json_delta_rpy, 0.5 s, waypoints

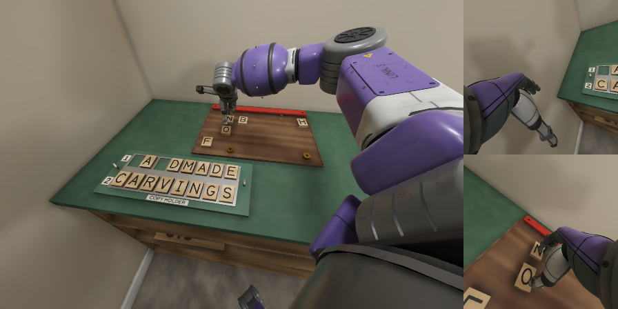R 600 -401 73, -1 1 -100, 68 -73 -1, 62, tips 15 8 124, 24 85 125, 6 86 126, -10 40 66. L 525 251 247, 0 0 -100, -100 0 0, 96, tips 15 12 123, 21 -106 124, 4 -106 125, -13 -107 122. Base. Head -40 47. Camera 152 -51 448, 52 -44 -73, -64 -76 0

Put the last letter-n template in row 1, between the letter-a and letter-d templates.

{"right": {"position": {"x": 43.9, "y": -46.4, "z": -27.7}, "rotation": {"roll": 0.0, "pitch": -0.7, "yaw": 0.8}, "thumb": {"thumb_x": 0.2, "thumb_y": 0.1, "thumb_z": 0.0}, "index": {"index_x": -0.1, "index_y": -0.4, "index_z": 0.0}, "middle": {"middle_x": 0.0, "middle_y": 0.4, "middle_z": 0.0}, "ring": {"ring_x": 0.0, "ring_y": -0.1, "ring_z": -0.6}}, "left": {"position": {"x": 0.2, "y": 0.0, "z": -0.1}}, "base": {"forward": 0.1, "left": 0.1, "turn_left": 0.0}}
